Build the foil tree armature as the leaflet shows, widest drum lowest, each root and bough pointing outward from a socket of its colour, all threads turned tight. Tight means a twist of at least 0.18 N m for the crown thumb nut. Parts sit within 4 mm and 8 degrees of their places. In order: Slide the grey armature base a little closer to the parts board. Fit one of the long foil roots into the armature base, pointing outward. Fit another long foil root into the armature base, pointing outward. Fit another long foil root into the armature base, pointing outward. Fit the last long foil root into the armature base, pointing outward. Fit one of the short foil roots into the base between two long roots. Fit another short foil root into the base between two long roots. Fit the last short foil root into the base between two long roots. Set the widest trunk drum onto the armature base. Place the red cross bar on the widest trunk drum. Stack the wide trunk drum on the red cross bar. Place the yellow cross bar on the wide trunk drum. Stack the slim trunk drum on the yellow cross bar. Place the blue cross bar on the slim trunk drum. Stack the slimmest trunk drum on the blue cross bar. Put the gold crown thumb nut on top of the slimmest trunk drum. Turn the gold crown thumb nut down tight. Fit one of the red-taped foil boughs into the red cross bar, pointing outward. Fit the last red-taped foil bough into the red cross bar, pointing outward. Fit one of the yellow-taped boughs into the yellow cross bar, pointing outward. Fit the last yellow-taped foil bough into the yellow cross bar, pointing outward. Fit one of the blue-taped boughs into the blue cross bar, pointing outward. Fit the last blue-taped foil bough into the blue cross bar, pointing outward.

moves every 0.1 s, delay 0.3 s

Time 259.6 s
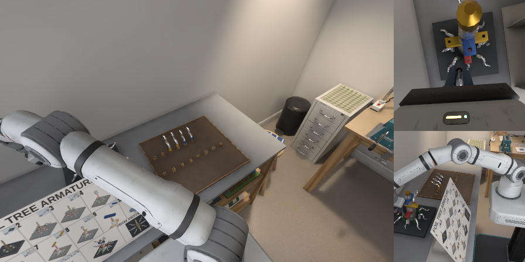C546 R365667363530592523554503416013e428581317

R505505502
hold
hold
hold
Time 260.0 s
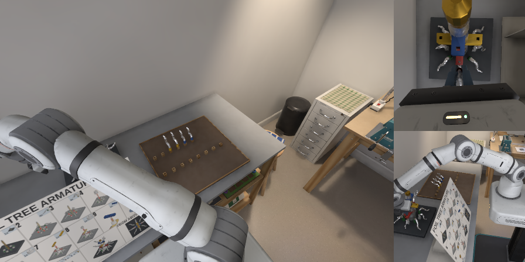C546 R368670359531591527566500425013e428576313

hold
R504500504
R508501507
R510501508501500501500
R508501507
R505501504
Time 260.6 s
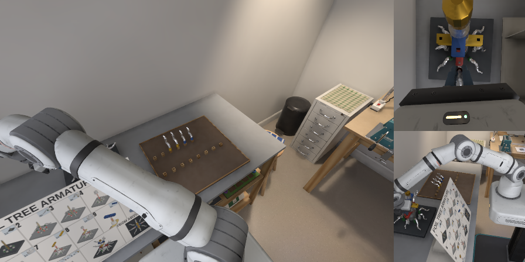C546 R369671360531591527566500425013e429576313

R503502502
R501503501
R501504500
R500505500
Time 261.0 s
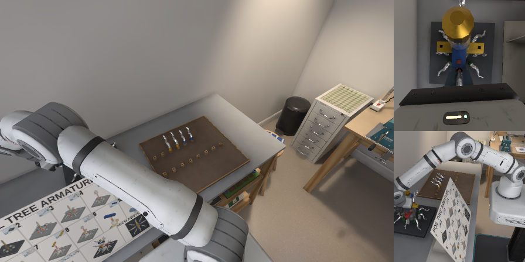C546 R372671363530591528566501425013e430574315

R500505500
R500505500
R500505500
R500504500
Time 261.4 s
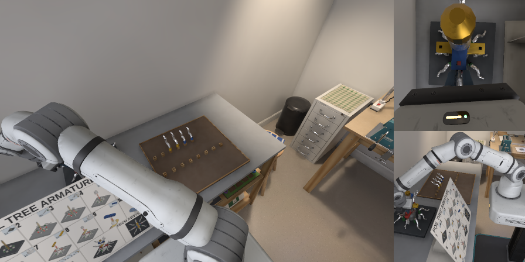C546 R373673363530591528566501425013e430574315

hold
hold
R500502500
R500504500
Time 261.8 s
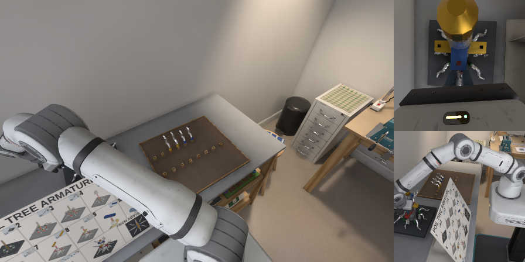C546 R373675363530591527566501425013e430576315

R500505500
R500503500500501500512
R500502500
hold
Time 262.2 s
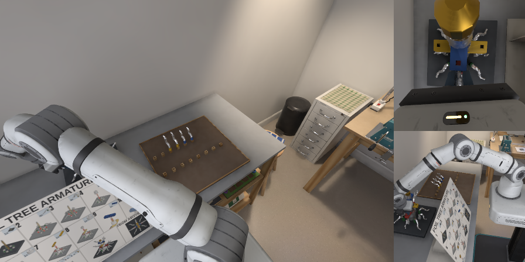C546 R373676363530591527566501425013e430576315

hold
R500498499
R498492497
R495484495
R493478494500501501500
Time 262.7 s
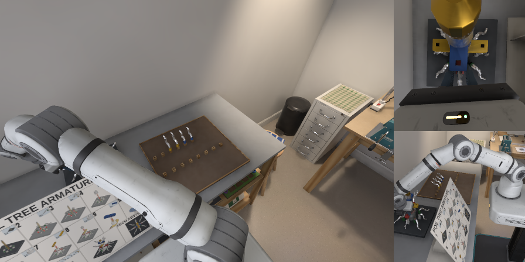C546 R373677363530591527565501424025e429577316

R493475492501503502500
R494469489501505504500
R496463485501508505500
R503462484501511506500
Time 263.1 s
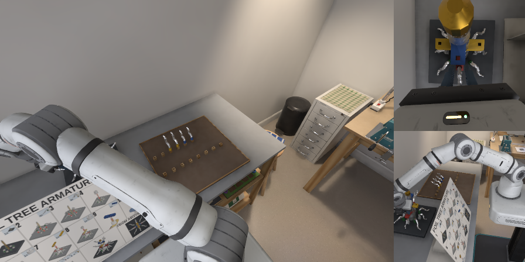C546 R371671361530591527565501424025e430575314

R511468484500513505500
R523477488499515504500
R534487493498516502500
R547497502497518501500
